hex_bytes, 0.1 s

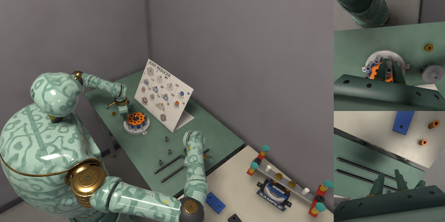R 106 887 506, 0 100 0, -30 0 -95, 30. L -256 914 856, 0 100 0, -32 0 95, 17. Base. Camera 1002, 0 71 71, 100 0 0

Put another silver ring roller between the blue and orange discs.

800800800800800800BA380A7FE8177FE815800FFF800800800
